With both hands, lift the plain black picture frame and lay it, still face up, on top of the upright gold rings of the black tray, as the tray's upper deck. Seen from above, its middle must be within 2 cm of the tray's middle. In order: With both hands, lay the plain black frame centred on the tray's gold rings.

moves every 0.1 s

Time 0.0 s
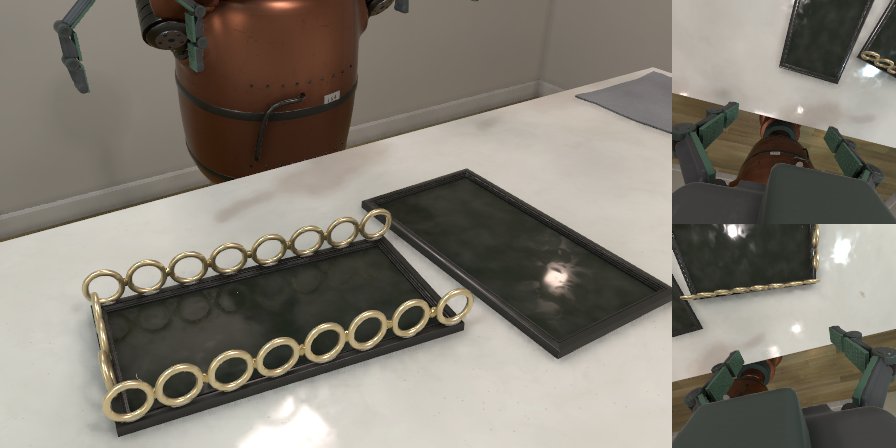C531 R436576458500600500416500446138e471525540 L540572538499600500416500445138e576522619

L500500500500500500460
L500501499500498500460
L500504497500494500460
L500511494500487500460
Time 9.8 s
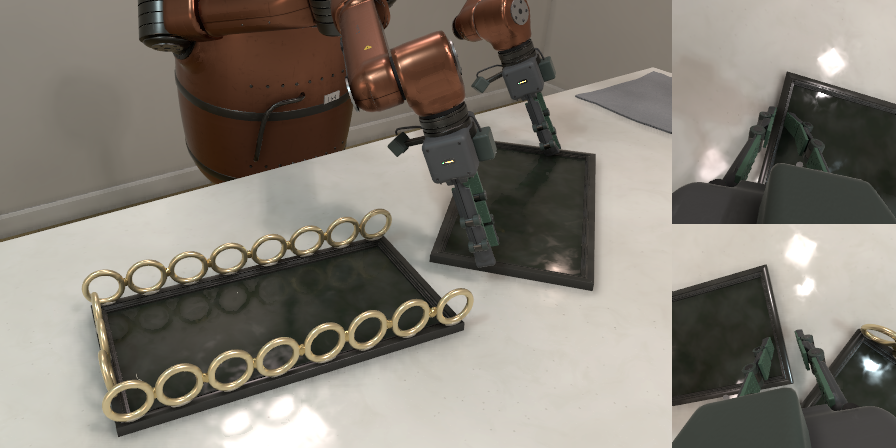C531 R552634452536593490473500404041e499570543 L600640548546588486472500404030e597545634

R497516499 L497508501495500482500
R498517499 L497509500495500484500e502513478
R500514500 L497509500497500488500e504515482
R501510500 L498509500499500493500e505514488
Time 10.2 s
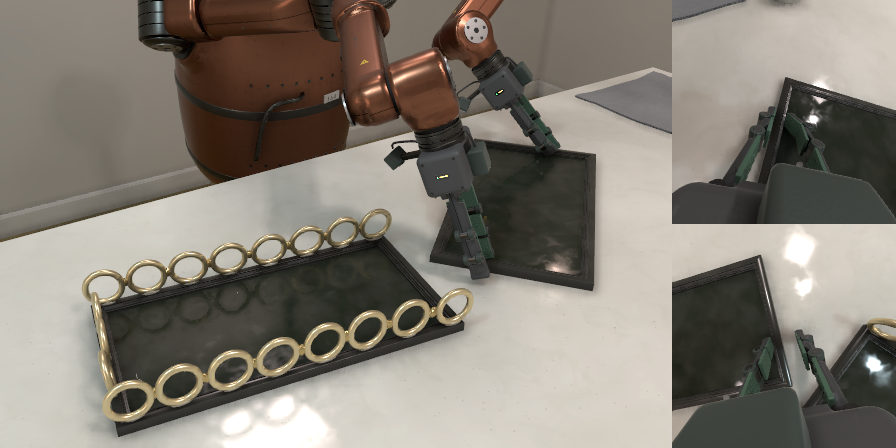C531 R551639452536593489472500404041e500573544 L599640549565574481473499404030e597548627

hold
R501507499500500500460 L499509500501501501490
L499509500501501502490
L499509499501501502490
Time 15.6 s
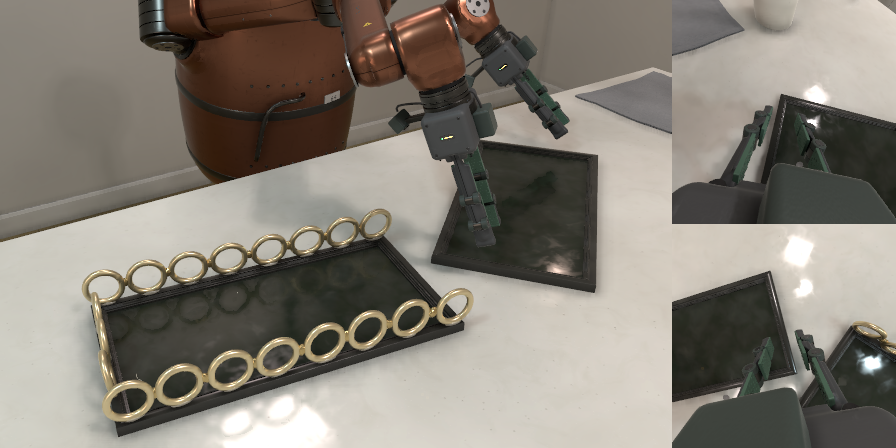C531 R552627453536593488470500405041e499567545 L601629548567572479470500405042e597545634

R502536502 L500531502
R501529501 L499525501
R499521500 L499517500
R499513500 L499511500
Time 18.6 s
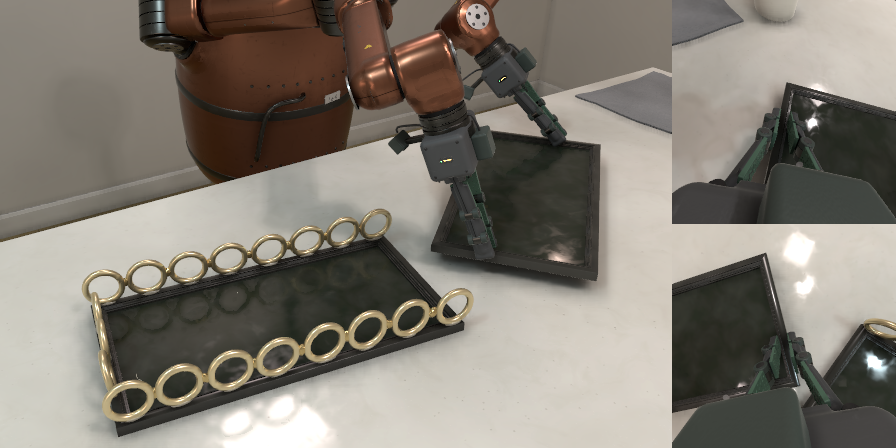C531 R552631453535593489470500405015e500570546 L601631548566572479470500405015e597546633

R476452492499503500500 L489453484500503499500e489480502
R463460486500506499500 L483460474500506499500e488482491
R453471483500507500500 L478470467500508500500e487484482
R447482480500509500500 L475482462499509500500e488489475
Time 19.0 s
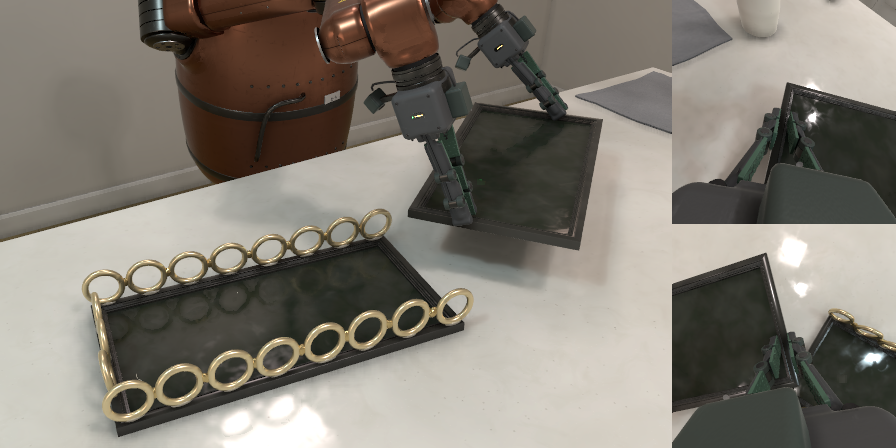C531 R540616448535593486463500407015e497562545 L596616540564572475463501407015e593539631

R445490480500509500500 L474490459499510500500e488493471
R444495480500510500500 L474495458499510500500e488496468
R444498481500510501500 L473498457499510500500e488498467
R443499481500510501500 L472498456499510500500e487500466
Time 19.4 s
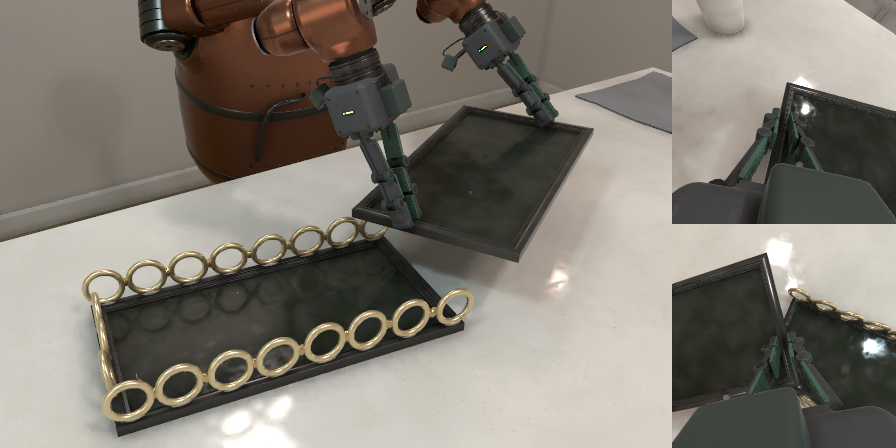C531 R519614440533592482452500412015e495558542 L586614524561572467452500412015e589537619

R443499481500510501500 L471499456499510499500e485499466
R443499482500510500500 L470498455499511499500e484501466
R443499482500510500500 L470498454499511500500e484503467
R443499483500511501500e486492482 L469499453499511500500e483505466
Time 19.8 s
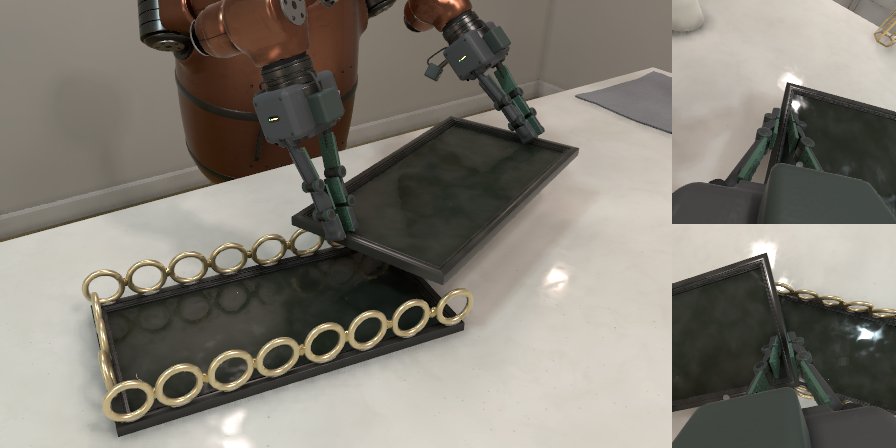C531 R498614433531592477440500420015e491556537 L576614506556572459440500420015e583537606

R443499482500511501500 L468499452499511500500e481505466
R443498482500511501500 L467498451499511500500e480506466
R443499483500511500500 L466498451499511500500e479508466
R445499484500511500500 L466499451499511500500e478509467
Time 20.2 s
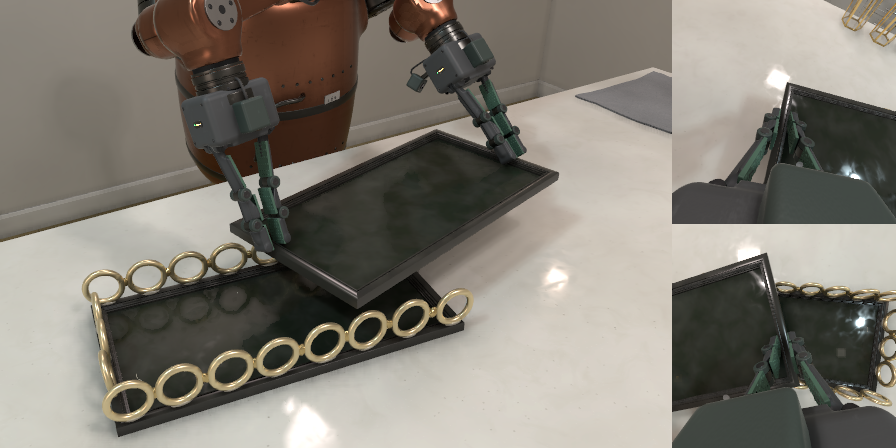C531 R476614426527593474430500429015e485553529 L564614488549572452430500429015e575539593

R447499484500511500500 L467499451499511500500e477510468
R448498485500510500500 L467498451499511500500e476511469
R449498485500510500500 L466498452499510500500e474512469
R449499486500510500500 L465499452499510500500e473515469
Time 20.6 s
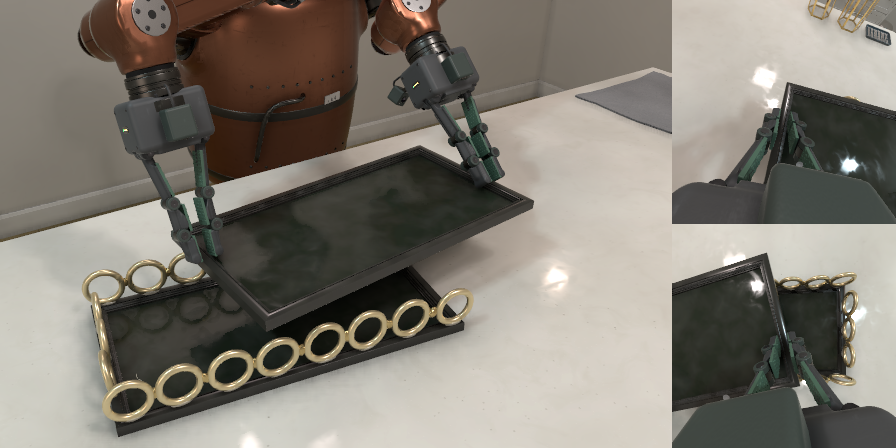C531 R456614419523593470421500439015e478552521 L552614468542573446421501439015e566543580

R451500486500510500500 L465500452499510500500e472517470
R452502487500510500500 L465503452498510500500e470519470
R454503487500510500500 L466504453498510500500e469521471
R459505489500509500500 L468505458498509500500e470521474
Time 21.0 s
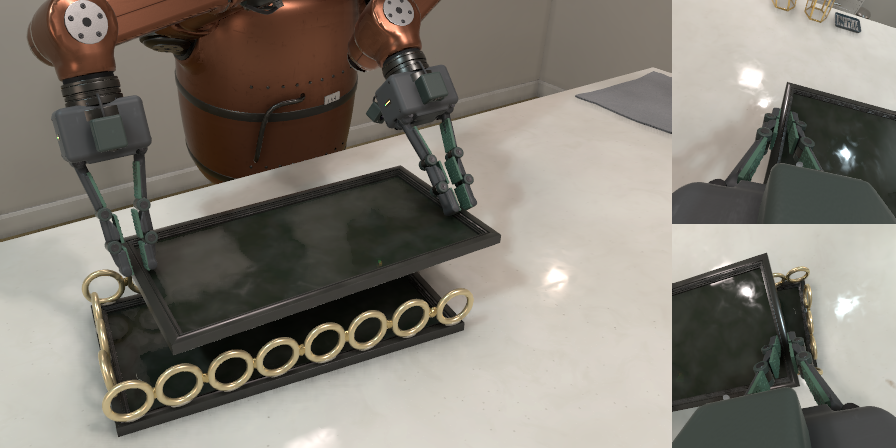C531 R438615414519593467413500450015e470553513 L539615450534573441413500450015e555550569

R465506490500508500500 L473505464498508499500e472520477
R475505493500506500500 L480504474498506499500
R484503497 L487503484499504500500
R493500499 L494500493499502500500
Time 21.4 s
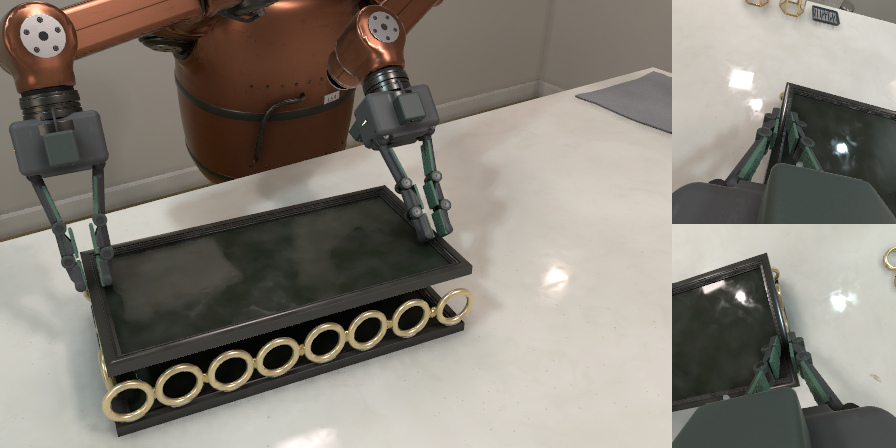C531 R427618410517593466410500457015e465554509 L531618438530572438410501457015e546557562

L498499498
hold
hold
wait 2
R502502501 L501502501
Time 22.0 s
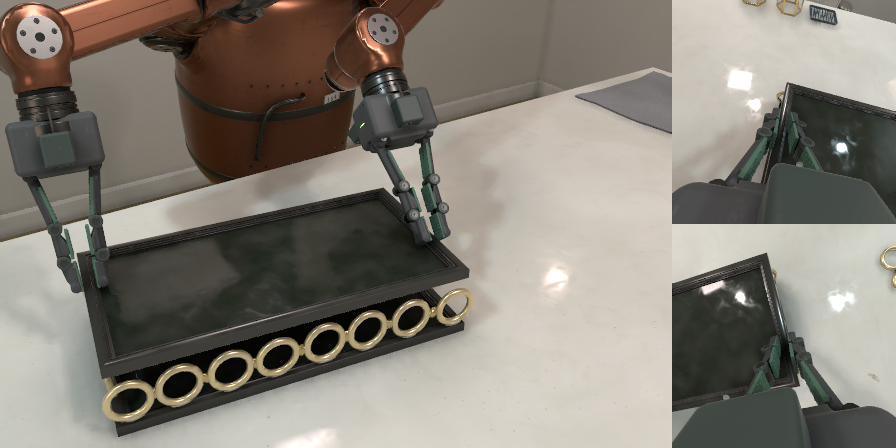C531 R427618410516593466409500458015e465554508 L530618437529572437409500458015e545558561

R502505501 L501505501
R502508501 L501508500
R501508501 L501508500
R500506502500500500500 L500506501
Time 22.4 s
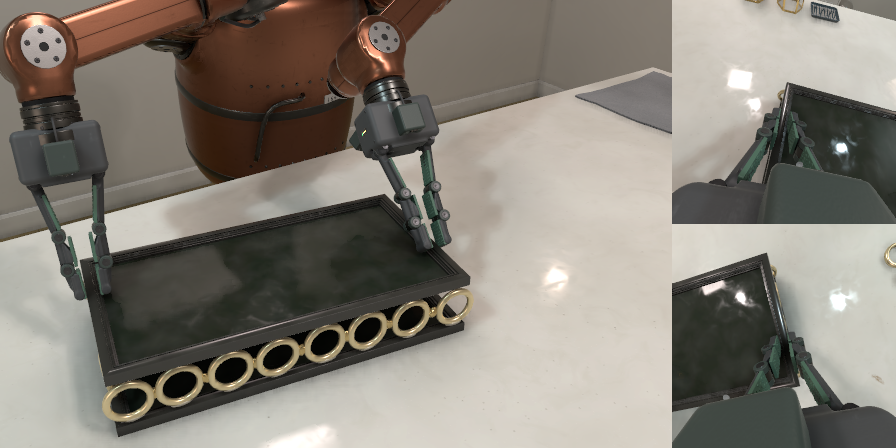C531 R427621410516593466409500458015e465556508 L531621437529572437409500458015e546559561

R500503502
L500500501
L500500501
hold
hold
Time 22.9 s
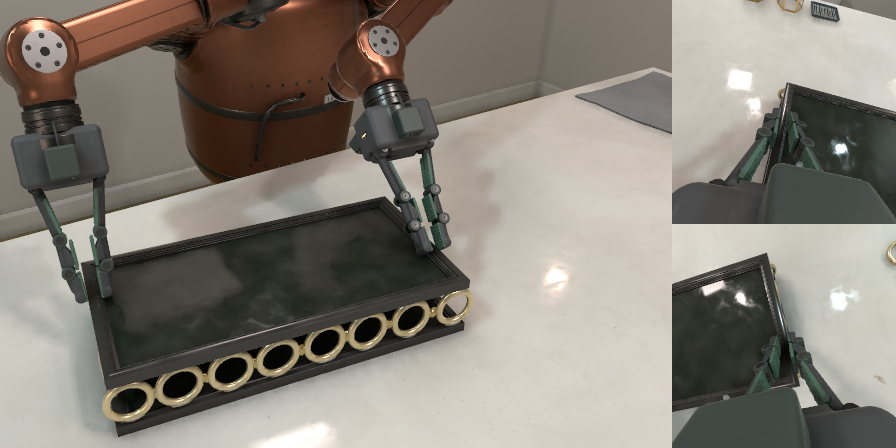C531 R427622410516593466409500458015e466556508 L531622437529572437409500458015e546560561

R500501500500500500526 L500501500500500500526
hold
hold
hold
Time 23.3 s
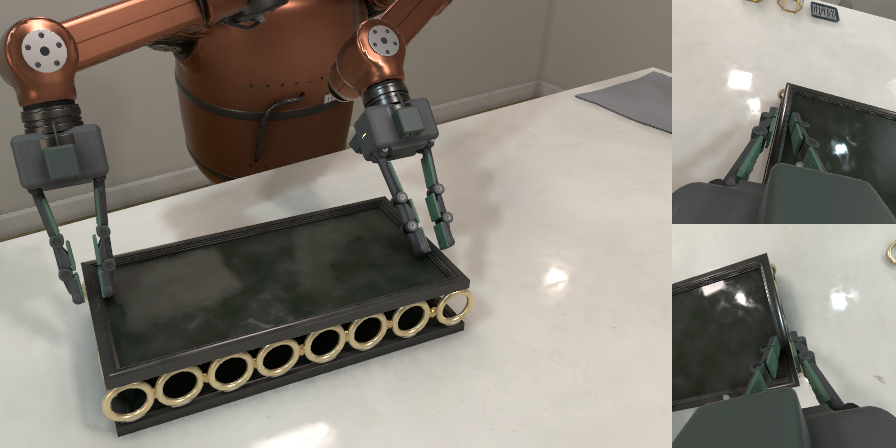C531 R427622410516593466409500458026e465557508 L531622437529572437409500458029e546560561

hold
hold
hold
hold
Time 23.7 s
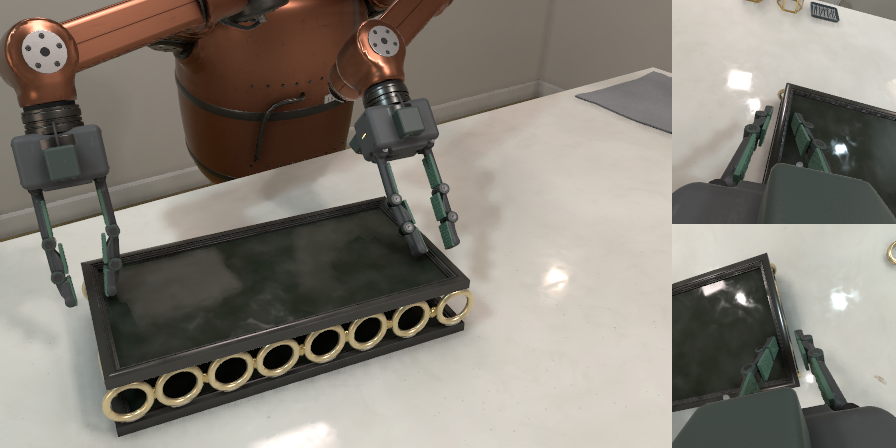C531 R427622410516593466409500458040e465557508 L531622437529572437409500458040e546560561

R500498501 L500499501
R500493501 L500494501
R500484504 L499484504
R499472508 L500472508e502482508
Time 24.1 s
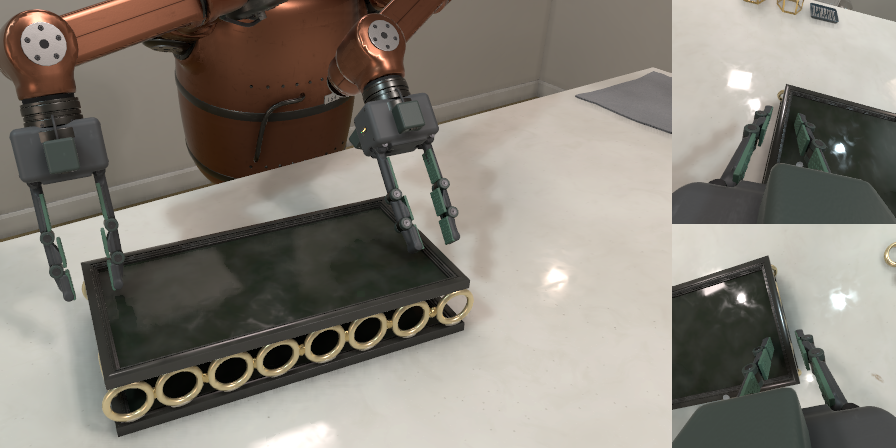C531 R427618411516593466409500458041e465555508 L531619438529572437409500458041e546559561

R499464516 L499463516e506473514
R498460525 L499460525e510467519
R498461533 L498461533
R497464540 L498464540
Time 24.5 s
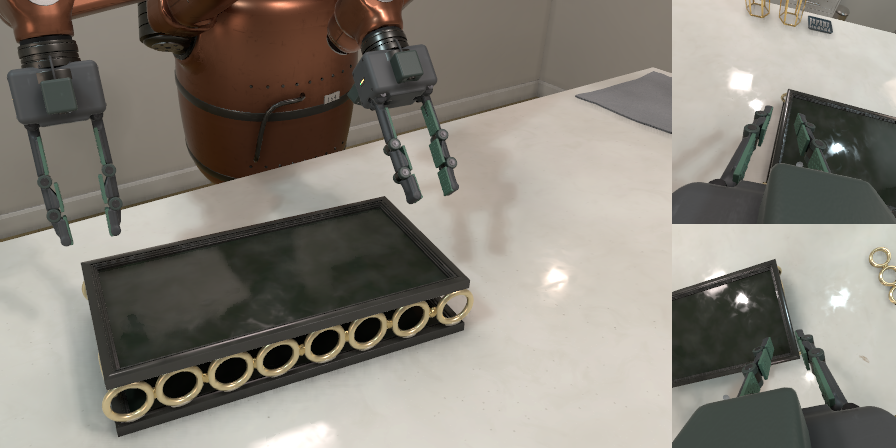C531 R426604420516592465409500458042e468547515 L530604448529571436409500458041e550548568

R497472537 L498472537
R498481528 L498482528
R498490516 L499491516
L499497507
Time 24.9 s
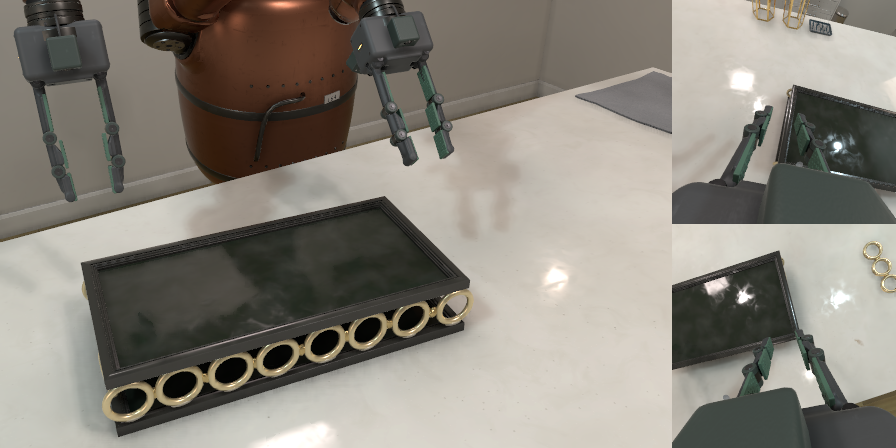C531 R425597430516592465409500458042e471542522 L529598457529572436409500458042e555540575

R500499502
hold
hold
hold
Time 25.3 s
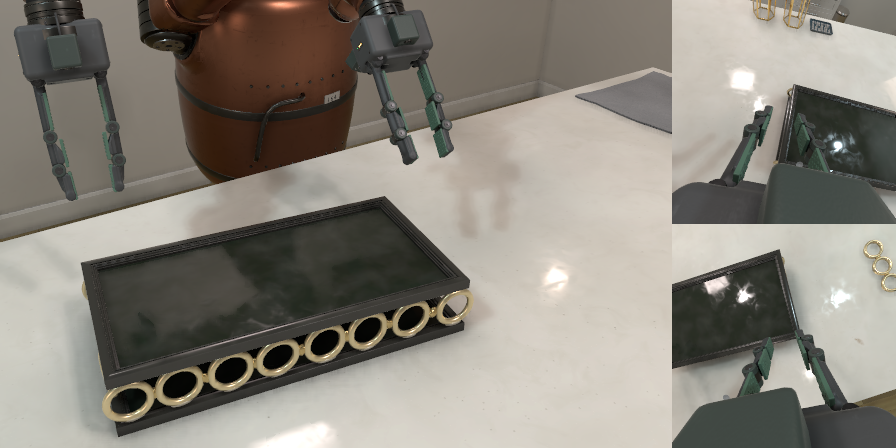C531 R425597430516593466409500458042e471541522 L529598457529572437409500458042e556540576

hold
hold
hold
hold
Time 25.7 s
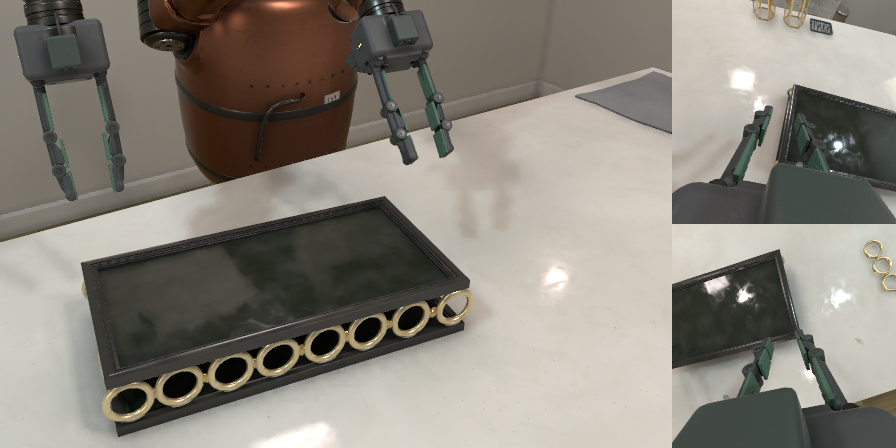C531 R425597430516593466409500458042e471541522 L529598457529572437409500458042e555540576

hold
hold
hold
hold
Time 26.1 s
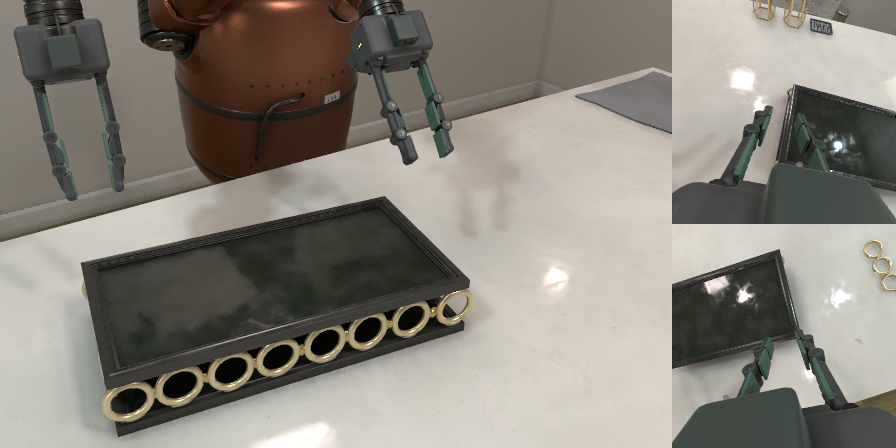C531 R425597430516593466409500458042e471541522 L529598457529572437409500458042e555540576

done
